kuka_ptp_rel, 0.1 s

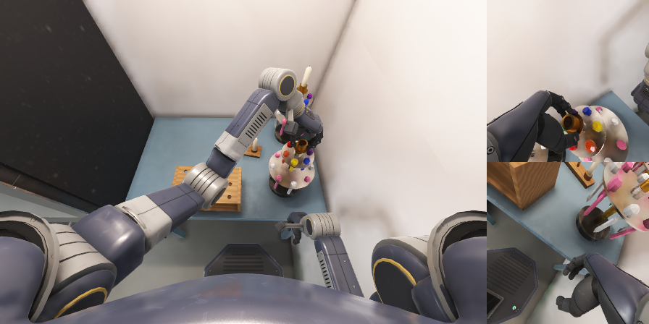R joints -4 -34 1 116 0 -70 4, 213 -191 63, -42 1 -91, 91 0 -42, 41, tips 15 19 124, 24 75 126, 7 74 125, -10 40 66, -22 39 60. L joints -31 54 -12 65 37 -91 -41, 453 -192 317, 0 0 -100, 1 100 0, 35, tips 16 -22 125, 25 -72 126, 6 -72 125, -10 -42 57, -22 -42 51. Torso joints 699. Base. Head 0 59. Camera 101 -1 784, 52 0 -86, 0 -100 0

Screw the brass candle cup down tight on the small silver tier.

R: PTP_REL {A1 0.00, A2 0.06, A3 0.00, A4 -0.25, A5 0.00, A6 0.17, A7 -0.01}
R: GRIP(40.7)
L: PTP_REL {A1 -2.60, A2 -2.31, A3 0.86, A4 3.89, A5 -8.98, A6 0.80, A7 12.28}
L: GRIP(41.4)
L: SET_middle({middle_x 0.0, middle_y 1.7, middle_z -0.1})
L: SET_little({little_x -1.1, little_y -0.7, little_z -0.8})
SET_torso({t1 1.1})
